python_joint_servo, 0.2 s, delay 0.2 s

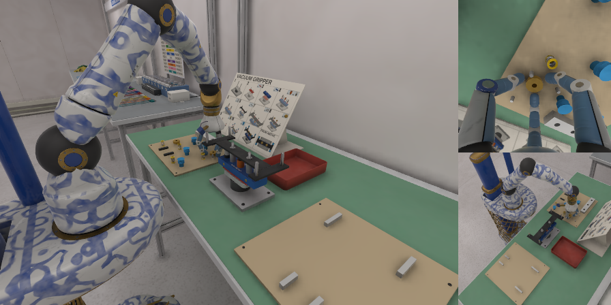R joints -3 35 25 103 -19 47 -58, 491 170 875, -1 -1 -100, -9 100 -1, 40, tips 0 -28 147, 25 14 147, -24 14 147. Torso joints 505. Base. Camera 92 -544 1269, 49 75 -44, 83 -56 -1
arm.servo_j([-0.047, 0.605, 0.433, 1.793, -0.336, 0.824, -1.015])
arm.gripper.move(0.040)
arm.move_thumb(0.000, -0.028, 0.147)
arm.move_index(0.025, 0.014, 0.147)
arm.move_middle(-0.024, 0.014, 0.147)
torso.move(0.505)
base.move(0.000, 0.000, 0.000)

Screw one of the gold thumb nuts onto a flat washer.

arm.servo_j([-0.047, 0.606, 0.432, 1.796, -0.337, 0.820, -1.013])
arm.gripper.move(0.024)
arm.move_thumb(0.000, -0.019, 0.147)
arm.move_index(0.018, 0.010, 0.147)
arm.move_middle(-0.016, 0.009, 0.147)
